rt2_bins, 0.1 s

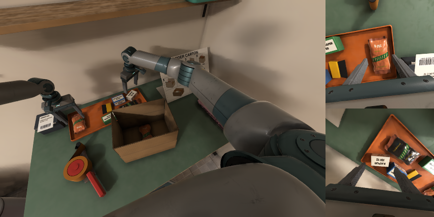R 801 -56 909, 19 15 -97, -61 79 0, 97. L 698 325 867, -1 0 -100, -15 99 0, 83. Base. Head -22 52. Camera 127 -27 1484, 57 -23 -79, -37 -93 0

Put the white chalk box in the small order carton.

0 128 128 128 128 128 128 61 128 128 122 128 128 128 90 128 128 128 128 128
